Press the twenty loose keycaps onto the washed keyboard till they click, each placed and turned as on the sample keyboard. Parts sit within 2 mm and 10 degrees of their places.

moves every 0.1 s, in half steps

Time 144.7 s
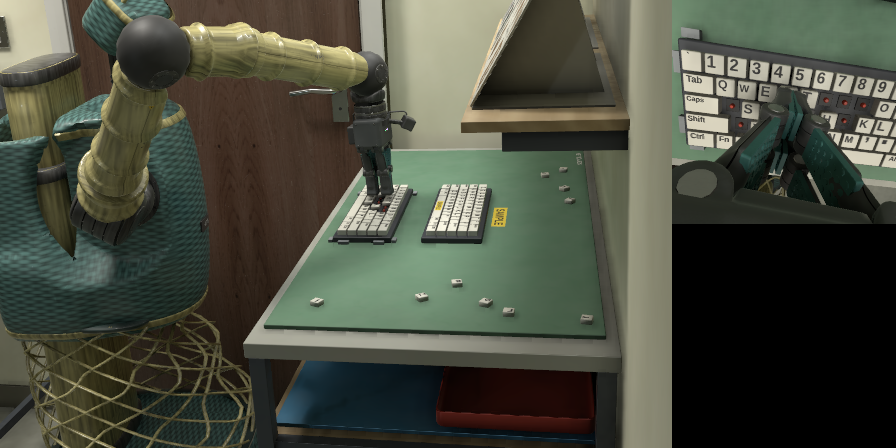C519 R512634697505600497465499406000e424547619

R500518500
R500520500
R500530500
R500536500
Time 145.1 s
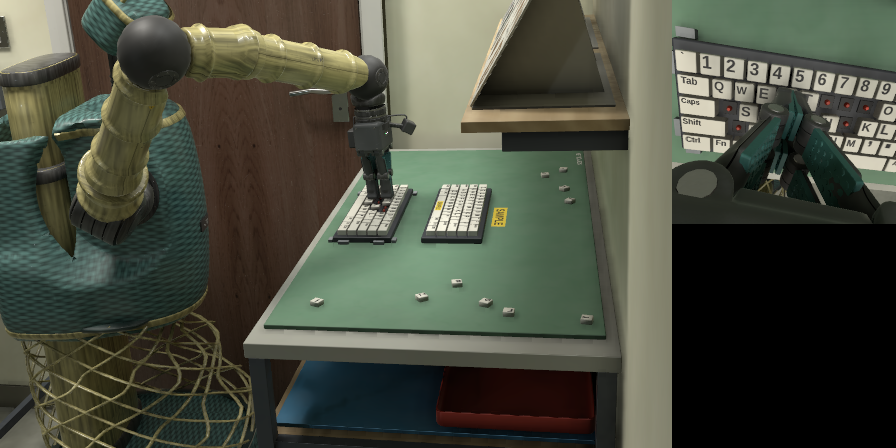C519 R512636697505600497465499406000e425547619

hold
R498536501
hold
hold
R500508500e498504497
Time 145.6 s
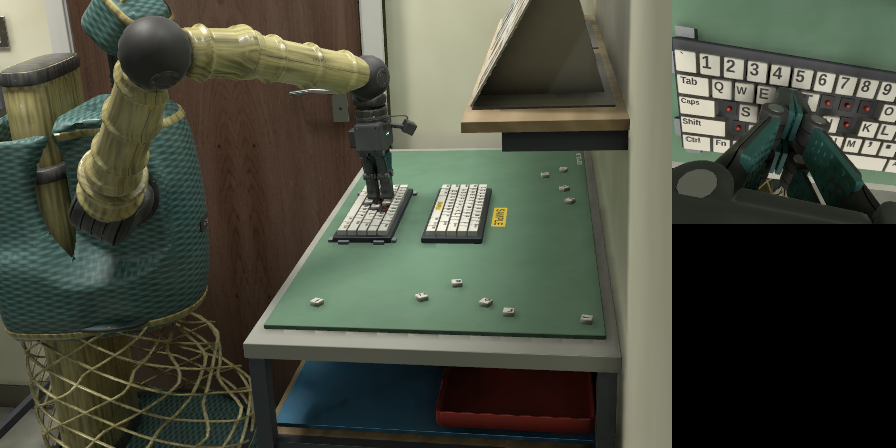C519 R512636697504600498465499406000e425547619

R503484501498502497524e492498498
R513472498496504491500
R532468497493508483500
R563480496489514474500
